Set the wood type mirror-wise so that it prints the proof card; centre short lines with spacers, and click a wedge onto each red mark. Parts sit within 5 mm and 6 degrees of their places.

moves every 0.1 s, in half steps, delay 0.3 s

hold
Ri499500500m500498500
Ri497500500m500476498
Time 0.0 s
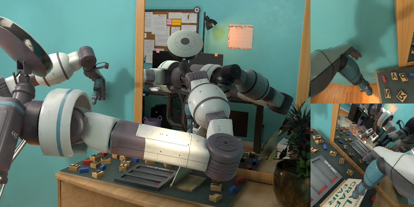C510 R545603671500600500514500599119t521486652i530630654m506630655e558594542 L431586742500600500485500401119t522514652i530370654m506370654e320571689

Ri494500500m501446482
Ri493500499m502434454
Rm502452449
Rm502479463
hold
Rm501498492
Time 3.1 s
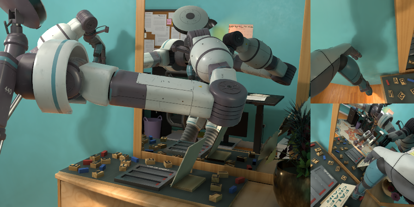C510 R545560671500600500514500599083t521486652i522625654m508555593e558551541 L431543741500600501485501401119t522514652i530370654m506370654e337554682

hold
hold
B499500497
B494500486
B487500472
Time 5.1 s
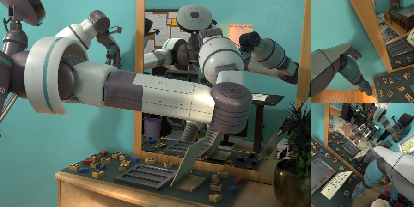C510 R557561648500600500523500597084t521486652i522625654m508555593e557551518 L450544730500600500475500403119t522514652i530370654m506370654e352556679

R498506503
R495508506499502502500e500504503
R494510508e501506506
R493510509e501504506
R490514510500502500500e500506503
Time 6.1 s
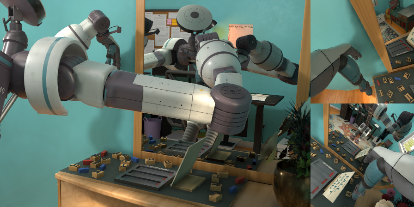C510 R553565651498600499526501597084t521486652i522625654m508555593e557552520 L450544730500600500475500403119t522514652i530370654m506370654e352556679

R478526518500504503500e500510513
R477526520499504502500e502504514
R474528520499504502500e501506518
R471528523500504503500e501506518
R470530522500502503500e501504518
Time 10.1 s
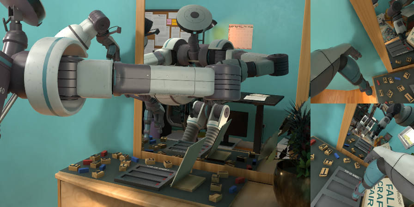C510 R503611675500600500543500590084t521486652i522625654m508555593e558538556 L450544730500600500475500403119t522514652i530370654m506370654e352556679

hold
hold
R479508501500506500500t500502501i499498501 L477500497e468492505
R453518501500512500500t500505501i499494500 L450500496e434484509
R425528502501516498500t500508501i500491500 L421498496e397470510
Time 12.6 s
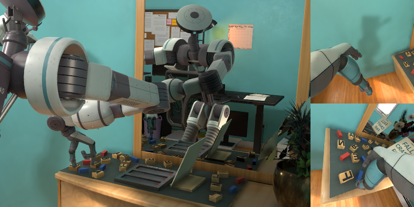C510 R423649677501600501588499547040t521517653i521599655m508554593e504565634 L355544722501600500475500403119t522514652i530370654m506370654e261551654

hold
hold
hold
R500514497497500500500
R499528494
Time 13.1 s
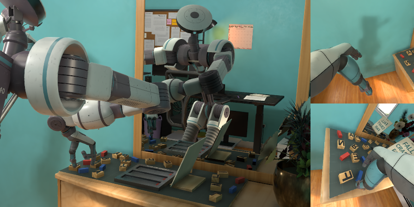C510 R423650677501600500588499547040t521517653i521599655m508554593e504565633 L353544721501600500475500403119t522514652i530370654m506370654e259551652

R499532494
R501526498500498500500
R500520500 L500500500
R500512500
R500508500
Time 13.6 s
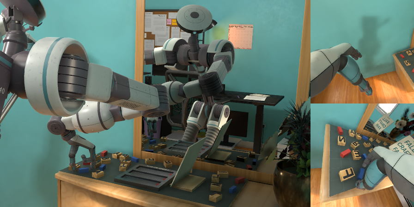C510 R423655676500600499588500547040t521517653i521599655m508554593e503568633 L353544721500600500475500403119t522514652i530370654m506370654e259551652

hold
hold
R498494499t500504500i500496500e496490505
R496484499t500505500i500495500
R496484502t500505500i500495500
Rt500504500i500495500
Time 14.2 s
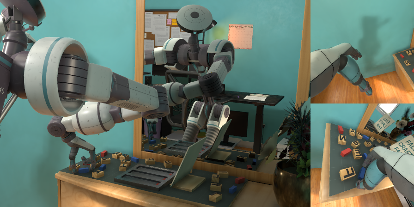C510 R423656676501600499588500548040t521517653i521599654m508554593e503569633 L353544721501600500475500403119t522514652i530370654m506370654e259551652

Rt500504500i500495500
Ri500495500
R500502500t500504500i500495500
Rt500504500i500495500
Rt500504500i500495500
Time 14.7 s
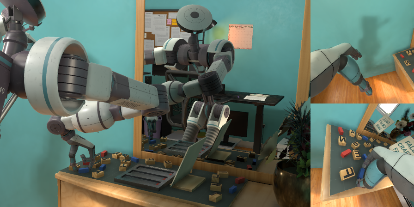C510 R422654676500600499588500548030t521523653i522592655m508554593e503567633 L353544721501600500475500403119t522514652i530370654m506370654e259551652

R500498500i501497499
R500480500t501509498i501490498m500500497
R504458498t501516496i502484496m500499496
R526442490500492500500t502517496i502484496e534458489
R549440480500482500500t502518496i503483496m500500496e561442472
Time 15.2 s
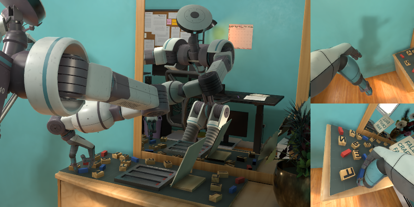C510 R422654676500600499588500548025t521526654i522588655m508554593e503567633 L353544721501600500475500403119t522514652i530370654m506370654e259551652

R574458472500474500500m500500496e585444448
R590482467500468500500m500500496e597452426
R597496465500466500500m500500496e602458410
R597498465500466500500e598460399
R595500463500466500500m500500496e595464387
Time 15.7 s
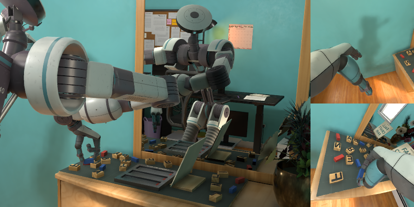C510 R432641672501600500582499558023t521527653i523587654m509554587e515556627 L352544722501600500475500403119t522514652i530370654m506370654e259551652

R595500463500466500500e591466376
R595502463499466502500m500501497e583468367
R589506466499468502500e570476367
R563518476502478501500e541492407
R534528486502488501500
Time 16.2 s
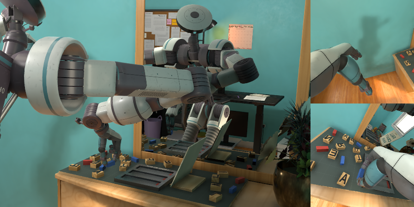C510 R456641664502600500561499579023t521527653i523587654m509554581e541546599 L353544722501600500475500403119t522514652i530370654m506370654e258551652

R512522497
R503508502
hold
hold
hold
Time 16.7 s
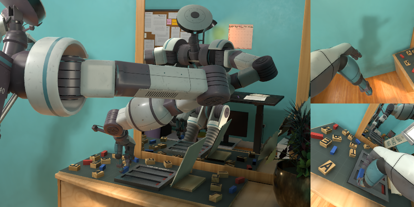C510 R473645657501600500543499590023t521527653i523587654m509555579e552544578 L353544721501600500475500403119t522514652i530370654m506370654e259551652

hold
R502512504498502499500
R502522507
R501524506500502500500
R500520503
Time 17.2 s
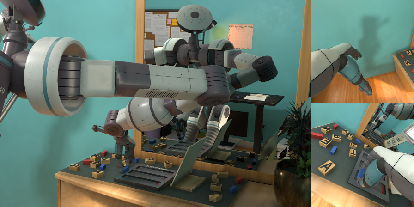C510 R473645657501600500543499590023t521527653i523587654m509555579e552544578 L353544721500600500475500403119t522514652i530370654m506370654e259551652

R500514500
R499508502
R496506502
R495504503
R496502502
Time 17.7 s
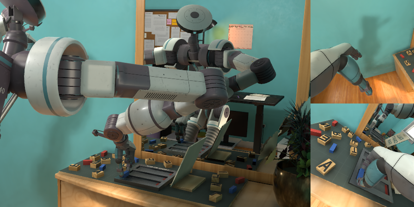C510 R473651658501600500545500589023t521527653i523587654m509555579e551547580 L353544721500600500475500403119t522514652i530370654m506370654e259551652

hold
hold
Rt502513498i501487498m500501499
R499502502t500504499i500496499m500501500
Rt500499500i500501500m500499500
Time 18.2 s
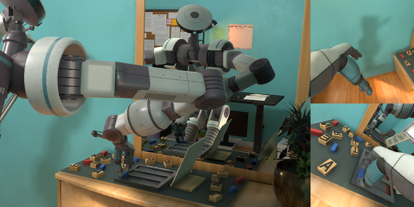C510 R472651659501600500545500589023t521527653i523587654m509555579e550547581 L353544721501600500475500403119t522514652i530370654m506370654e259551652

R500500500m500499501
hold
R500498500t500499500i500501500
Rt500497500i500503500
R500496500t500493500i499508500m500500504e498490506
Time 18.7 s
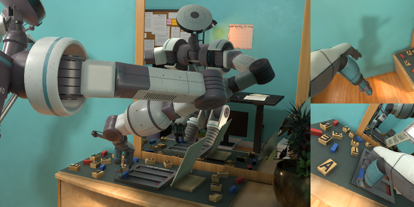C510 R472652659501600500545500589026t521525653i523588654m509555579e550548581 L353544721501600500475500403119t522514652i530370654m506370654e259551652

R500480500t500492500i499509500m500500507
R493460505m500499509
R476452524498494499500m500500507
R455456546498488499500m500500506e480478551
R440472562500484500500e468484569
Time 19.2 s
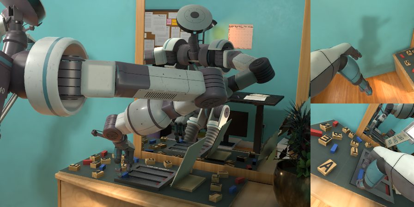C510 R472650659501600500545499589035t521519653i522596655m509554583e550546581 L353544722500600500475500403119t522514652i530370654m506370654e259551652

R434490570500484500500e462492577
R433496572500482500500e455496579
R432502569500482500500e452500577
R434510567502484501500e451504571
R439520561502484501500
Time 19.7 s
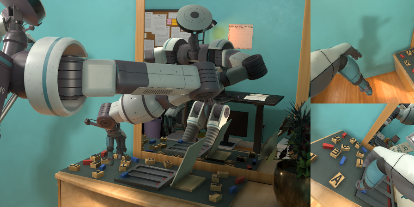C510 R460641671502600500535500594040t521516653i522598654m509554592e544541595 L353544721500600500475500403119t522514652i530370654m506370654e259551652

R460532540
R485538516502496501500
R498526503502498501500
hold
hold
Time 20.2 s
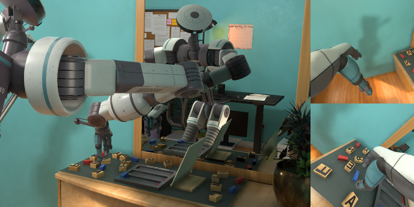C510 R444645688502600499522500598040t521516653i522599654m509554592e532544612 L352544722500600500475500403119t522514652i530370654m506370654e259551652

hold
R500518497t500502500i499498500e498506503
R500534497500502500500t500506500i499495500e493516505
R500532497i500495500e495518503
R500516500i500495500
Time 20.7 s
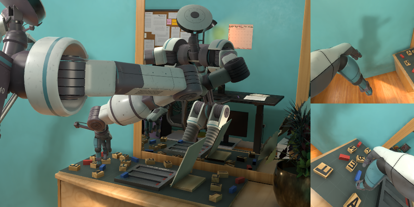C510 R443648688501600500521500598040t521516653i522599654m509554592e531546613 L353544721500600500475500403119t522514652i530370654m506370654e259551652

R501508498t500504500i500495500
R500502500
Rt500503500i500495500
R500502500t501503500i501495500
Rt501504500i501495500
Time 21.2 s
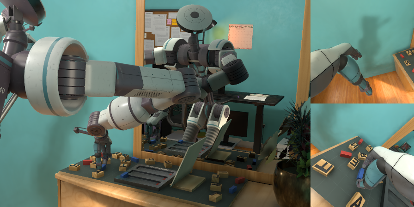C510 R443654688501600500522500598030t521522653i522592655m509554592e530549613 L353544721500600500475500403119t522514652i530370654m506370654e259551652

R500498500t501500500i500499500
R500478500t500506499i500494499m500500499
R504456501t501513498i502487497m500500496
R530440501500504500500t501517497i503483496e523460477
R557440499500510500500i502484496m500500496e535452462
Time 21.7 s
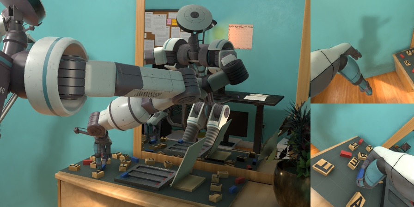C510 R443654688501600500522500598026t521525653i523588655m509554592e530549613 L353544721501600500475500403119t522514652i530370654m506370654e259551652

R584458500500512500500t501518496i502483496m500500496e544464445
R600482500500514500500m500500496e544482438
R607498501500516500500m500500496e540494437
R606500502500516500500m500500496e536494439
R606502502500516500500e533490442
